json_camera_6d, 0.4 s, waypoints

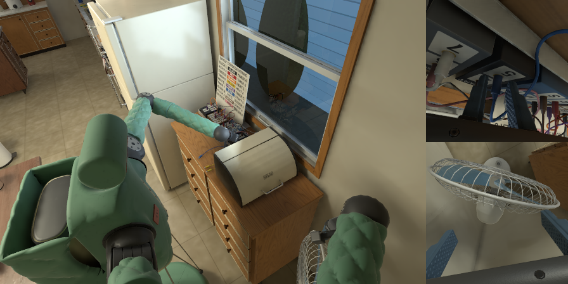R 336 307 674, 9 73 68, -29 -63 72, 110. L 137 -31 1586, 44 6 90, -85 -29 43, 24. Base. Camera 1142, -9 -73 -68
{"right": {"position": [0.336, 0.307, 0.674], "rotation": [-0.952, 0.263, -0.155, -0.292, -0.635, 0.715], "gripper": 0.110}, "left": {"position": [0.137, -0.031, 1.586], "rotation": [-0.289, 0.954, 0.074, -0.853, -0.292, 0.433], "gripper": 0.024}, "base": [0.000, 0.000, 0.000]}

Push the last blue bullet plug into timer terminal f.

{"right": {"position": [0.336, 0.307, 0.674], "rotation": [-0.952, 0.264, -0.155, -0.292, -0.635, 0.715], "gripper": 0.110}, "left": {"position": [0.091, -0.066, 1.510], "rotation": [-0.470, 0.850, -0.238, -0.834, -0.340, 0.435], "gripper": 0.024}, "base": [0.000, 0.000, 0.000]}
